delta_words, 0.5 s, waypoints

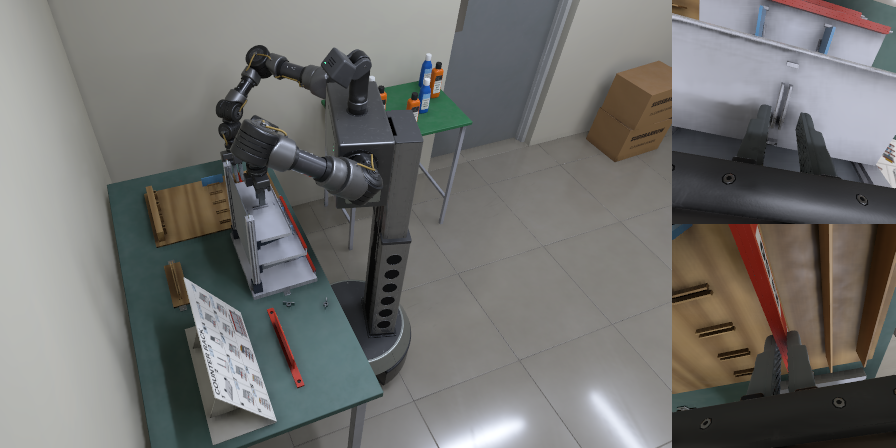R -359 1488 1708, 12 94 -32, 93 1 37, 9. L -220 1255 1338, 0 100 1, 39 0 -92, 26. Base. Camera 2428, 2 72 70, 100 -3 0

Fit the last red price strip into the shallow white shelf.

R right 59 up 128 near 35 tipnear 2 ccw 3 tipright 1 close 8 L right 31 up 84 near 111 tipaway 1 ccw 23 tipright 4 close 4 B500500500
